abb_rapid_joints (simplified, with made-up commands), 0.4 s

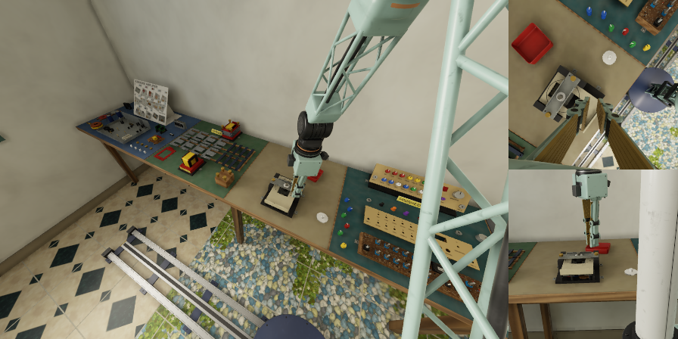R joints -31 31 126 -1 24 94, 548 305 164, 1 -1 -100, -89 -46 0, 20. Torso joints 151. Camera 51 249 782, 61 33 -72, 48 -88 0
MoveAbsJ [-30.8,30.7,125.6,-1.0,23.5,94.1], v10, fine, tool0;
g_MoveTo 19.9;
Set_torso [151.5];

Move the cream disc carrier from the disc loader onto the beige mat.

MoveAbsJ [-34.5,32.6,126.2,0.2,21.2,113.4], v150, fine, tool0;
